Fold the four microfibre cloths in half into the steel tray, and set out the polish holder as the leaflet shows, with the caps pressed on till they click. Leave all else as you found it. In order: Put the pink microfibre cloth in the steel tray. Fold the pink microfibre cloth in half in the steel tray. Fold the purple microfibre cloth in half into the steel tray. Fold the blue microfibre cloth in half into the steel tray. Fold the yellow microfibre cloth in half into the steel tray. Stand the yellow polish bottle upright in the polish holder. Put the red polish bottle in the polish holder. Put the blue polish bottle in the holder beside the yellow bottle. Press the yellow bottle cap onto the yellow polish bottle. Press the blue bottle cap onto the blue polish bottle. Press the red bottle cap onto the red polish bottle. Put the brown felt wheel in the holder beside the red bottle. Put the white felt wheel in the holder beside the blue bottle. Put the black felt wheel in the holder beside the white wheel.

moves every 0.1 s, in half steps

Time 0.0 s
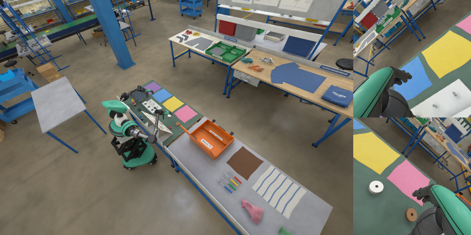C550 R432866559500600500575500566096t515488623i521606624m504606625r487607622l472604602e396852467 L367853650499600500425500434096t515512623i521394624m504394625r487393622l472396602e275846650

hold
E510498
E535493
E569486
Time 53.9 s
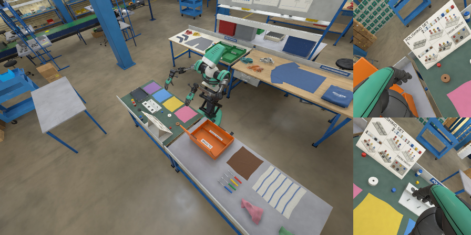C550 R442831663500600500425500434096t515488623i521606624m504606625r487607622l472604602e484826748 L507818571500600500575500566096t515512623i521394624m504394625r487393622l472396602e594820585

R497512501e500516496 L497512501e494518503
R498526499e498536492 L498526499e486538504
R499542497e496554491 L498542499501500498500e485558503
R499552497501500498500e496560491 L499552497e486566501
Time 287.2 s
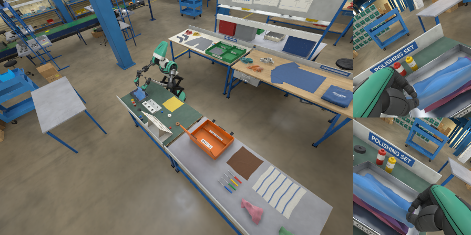C550 R295881751504598479431488429000t515546623i516561625m507545563r490543556l478542551e313872857 L328878714480598507579512561000t515460625i516446626m506455563r490457556l478458551e434873722

R521526519504500496500 L521526519501500496500
R519526517 L521526519502500494500
R518524516503500497500 L519524517
R515518513 L513518512
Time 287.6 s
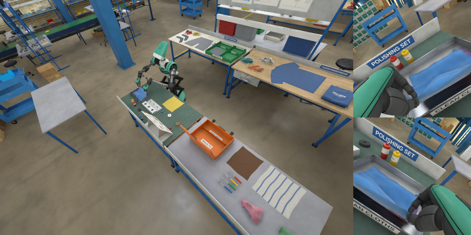C550 R300887755506598481430491429000t515546623i516561625m507545563r490543556l478542551e314875861 L333884718482598508579509561000t515460625i516446626m506455563r490457556l478458551e439874722

R509510508 L509510508501500499500
R504504504 L504504504
hold
hold
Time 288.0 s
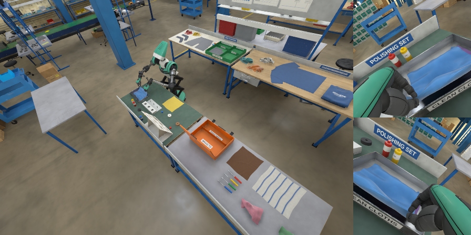C550 R301889756506598482430491429000t515546623i516561625m507545563r490543556l478542551e315875862 L334886719483598509579508561000t515460625i516446626m506455563r490457556l478458551e440875722

hold
hold
R497500497 L497500497
R493500493501500499500 L493502493
R488502489 L485506487501500499500
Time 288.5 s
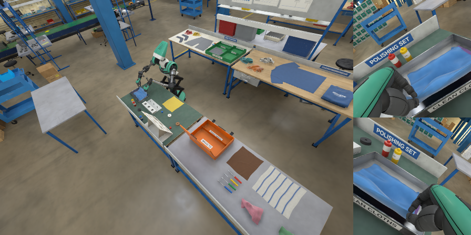C550 R300889755507598482430492429000t515546623i516561625m507545563r490543556l478542551e315875861 L333886718483598509579508561000t515460625i516446626m506455563r490457556l478458551e439875722

R484504485503500500500 L479508481
R479504481 L475508477501500499500
R479504479501500499500 L475508477501500499500
R478506480503500497500 L475510477
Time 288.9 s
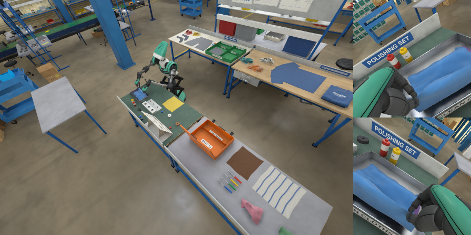C550 R296890751508598484430494429000t515546623i516561625m507545563r490543556l478542551e314874857 L327888714485598510579506561000t515460625i516446626m506455563r490457556l478458551e434874723

R478508480 L475510477501500499500i502510497
R478508480 L476510479
R476510479500500500500e498490482 L476510479t501489496
R476510479501500499500 L476512479
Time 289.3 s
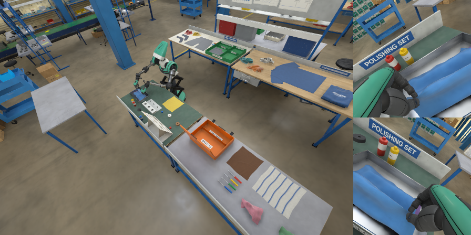C550 R290892747509598485430496428000t515546623i516561625m507545563r490543556l478542551e314873852 L322890709486598511579505561000t515461625i517447626m506455563r490457556l478458551e430873724

R476512479 L476514479500500500500
R476514479 L476514479
R476512479 L475512477500500500500
R476510479 L475512477
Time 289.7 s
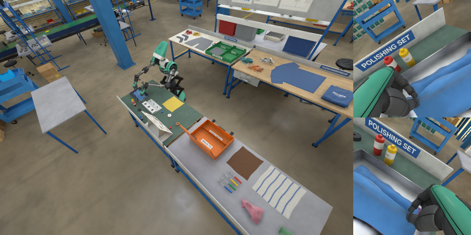C550 R285895742510599486430497428000t515546623i516561625m507545563r490543556l478542551e315872848 L316894704486598512579504561000t515461625i517447626m506455563r490457556l478458551e425872725

R476510479500500500500 L476510479500500500500
R475510480 L476510479
R476508479 L476510479
R476506479 L476508479
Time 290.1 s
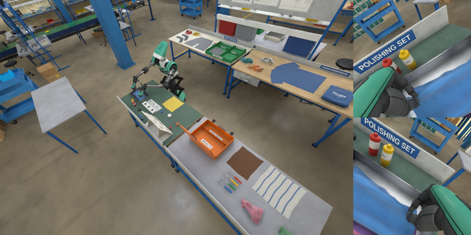C550 R280897737510599486430497428000t515546623i516561625m507545563r490543556l478542551e315870842 L311896699487598512579503561000t515461625i517447626m506455563r490457556l478458551e419869726

R479506481 L478508480
R484504485 L484504485
R490502491 L490502491
R496502496 L496500496
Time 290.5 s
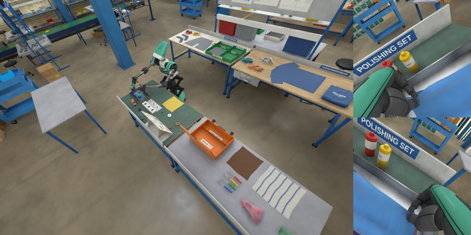C550 R277898735510599486430497428000t515546623i516561625m507545563r490543556l478542551e316868838 L308897696486598512579504561000t515461625i517447626m506455563r490457556l478458551e415867727

hold
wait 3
R499498499 L499500499
R497498497 L496500496
R497498497t500499500i500497499m500500502r500499502l500499501 Lt501495498i500503498m500500502r500501502l500501501
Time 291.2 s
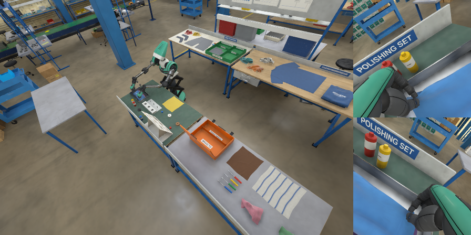C550 R276898734510599486430497428000t515546623i516561625m507545563r490543556l478542551e316868838 L307897696486598512579504561000t515461625i517447626m506455563r490457556l478458551e414867727

Rt500487501i499504500m500499505r500498506l501499503 Lt500506500i498492500m500501507r500502506l501502505
Rt500479501i499509501m500497508r500499506l501498507 Lt500514500i498485500m500501507r500501506l501502506
Rt500481501m500499509r500498508l500499505 Lt500516500i498484500r500501508
Rl500499503 Lt500511500i499490500m500500502
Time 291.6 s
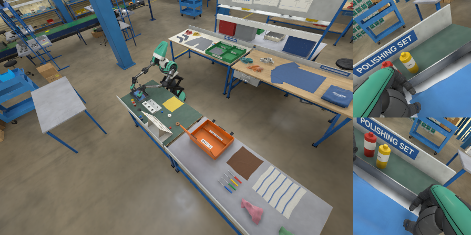C550 R276898734510599486430497428012t515528624i515568625m507543571r490541563l479540556e316868837 L307897696486598512579504561012t515472625i515434625m506456570r490459562l478460556e414867727

Rl500500502 Lt500504500m500500502r500501503l500500502
Rt500498500m499500502 Lt500501500m500500502r500500501
Rl501500502 Lm500500502l500500502
Lm500500502
Lm500500502
hold
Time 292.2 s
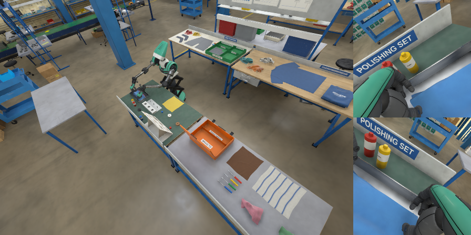C550 R276898734510599486430497428018t515524624i515570626m506543575r490540566l479539559e316868837 L307897696486598512579504561018t515477625i515430625m507457574r490459566l478460559e414867727

Ll501501501
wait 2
R500490500t500497500i500503500 L500490500t500503500i500497500
R500480500 L501478501
R501466501 L501464501
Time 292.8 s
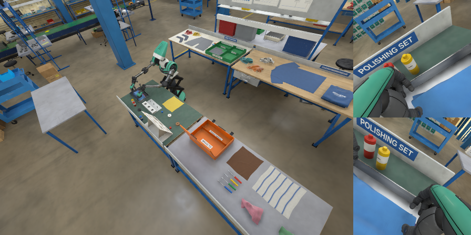C550 R276896734510599486430497428021t515522624i515572626m506543575r490540566l479539559e316867837 L307894696486598512579504561022t515479625i515427625m507456574r490459566l479461560e414866727

R504456504 L503454503
R506456505 L505454507
R507464507500502500500 L508462509500498500500
R512472511 L513472512
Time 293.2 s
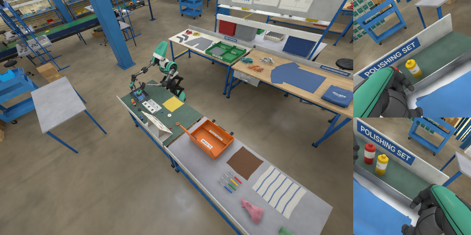C550 R277887735510598486430496429022t515521624i515573626m506543575r490540566l479539559e315865837 L308886697486598511579504562023t515479625i515427625m507456574r490459566l479461560e414864726

R518474516500502500500 L519474517501498499500e516498488
R525476523 L527476524501498499500e523502486
R531478528500502500500e490504529 L533478529
R537480533 L540482536500498500500
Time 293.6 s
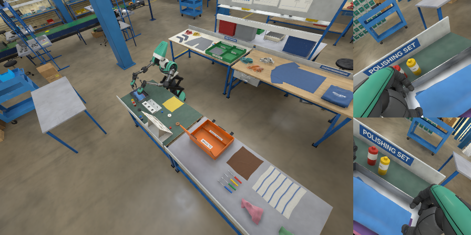C550 R283882740509598485429496430022t515521624i515573626m506543575r490540566l479539559e313866842 L314881703486598511578504563023t515479625i515427625m507456574r490459566l479461560e419865723

R542486537501502499500 L545484540
R545490540 L548488543501498499500
R543492539 L548490543
R536496532 L539494535
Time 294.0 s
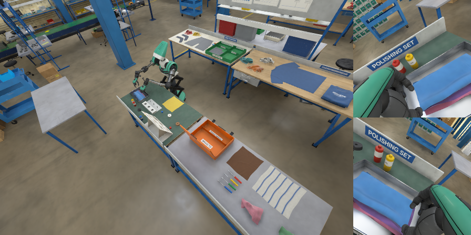C550 R292880748509598485428496431022t515521624i515573626m506543575r490540566l479539559e312868849 L325879712486598511577504564023t515479625i515427625m507456574r490459566l479461560e427869722

R524498521499502499500 L527498524
R510498509 L512500511501500499500
R503500503501500499500
L499500501
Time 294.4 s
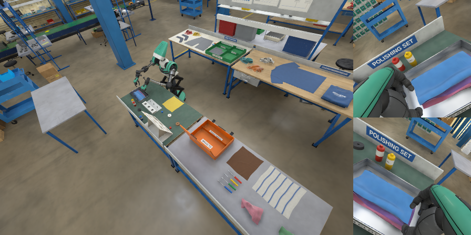C550 R294880750510598485427496431022t515521624i515573626m506543575r490540566l479539559e312870852 L327879714486598511577503564023t515479625i515427625m507456574r490459566l479461560e430870722

L499500501500500500500
hold
B500503500
B500509500
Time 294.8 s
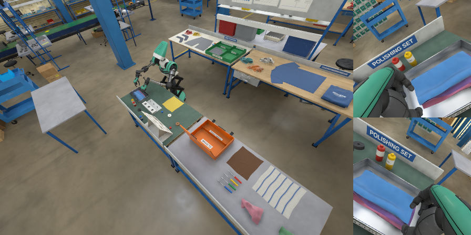C550 R295880750510598485427497431022t515521624i515573626m506543575r490540566l479539559e313870852 L327879714487598511577503564023t515479625i515427625m507456574r490459566l479461560e430870721

B500517500
B500524500
B500531500
B500536500
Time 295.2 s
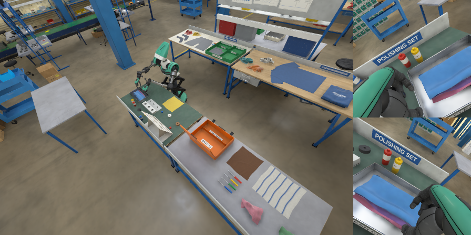C550 R302880742510598485427497431022t515521624i515573626m506543575r490540566l479539559e319870844 L335879705487598511577503564023t515479625i515427625m507456574r490459566l479461560e436870714

B500542499
B500547499
B501552500
B501556500
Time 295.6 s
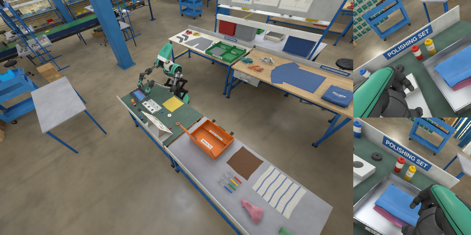C550 R316880726510598485427497431022t515521624i515573626m506543575r490540566l479539559e332870830 L348879690487598511577503564023t515479625i515427625m507456574r490459566l479461560e449870700

B500560499
B500563499
B500566500
L503498500 B500567500
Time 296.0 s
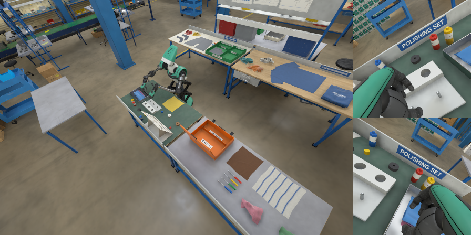C550 R334880706510598485427497431022t515521624i515573626m506543575r490540566l479539559e350870810 L367879669487598511577503564023t515479625i515427625m507456574r490459566l479461560e467870679

R501500499 B500568500
B501569499
B501568499
B500567499
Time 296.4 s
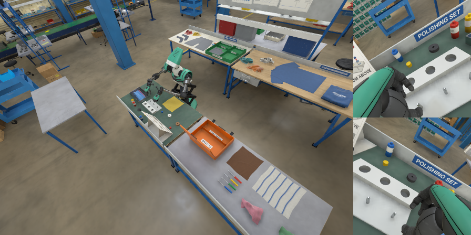C550 R354880684510598485427497432022t515521624i515573626m506543575r490540566l479539559e370870788 L386879647486598512577503564023t515479625i515427625m507456574r490459566l479461560e486870657

B500565500
B500562500
B500559500
B500555500
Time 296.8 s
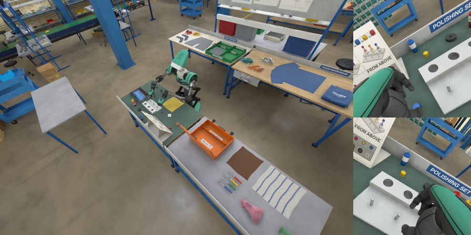C550 R372880664510598485427497432022t515521624i515573626m506543575r490540566l479539559e388870768 L404879627486598512577503564023t515479625i515427625m507456574r490459566l479461560e504870637

B501551499
B501546499
B500541500
B500534500
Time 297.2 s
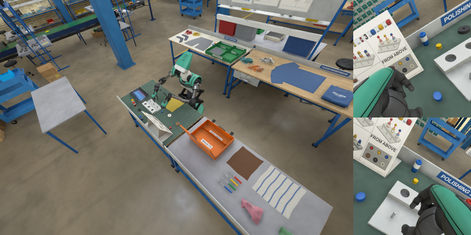C550 R384880649510598485427497432022t515521624i515573626m506543575r490540566l479539559e401870753 L416879613486598512577503563023t515479625i515427625m507456574r490459566l479461560e517870622

B500528500
B500521500
B500515500
B500508500
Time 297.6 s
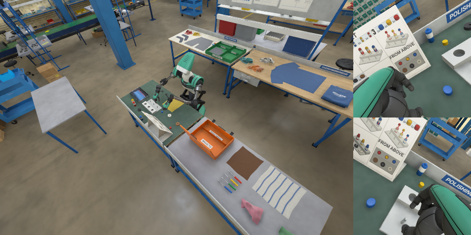C550 R390880643509598485427497432022t515521624i515573626m506543575r490540566l479539559e408870745 L422879607486598512577503563023t515479625i515427625m507456574r490459566l479461560e524870615

hold
hold
hold
hold
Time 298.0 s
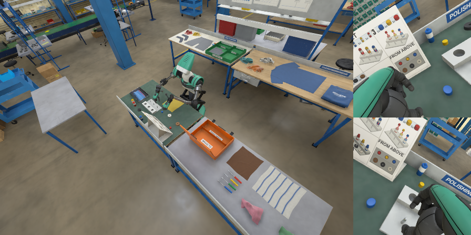C550 R389880644510598485427497432022t515521624i515573626m506543575r490540566l479539559e408870745 L422879607487598511577503563023t515479625i515427625m507456574r490459566l479461560e524870614

hold
R509502505 L509502505
R517504515 L517504515
R526508525501500498500 L529510525501500498500
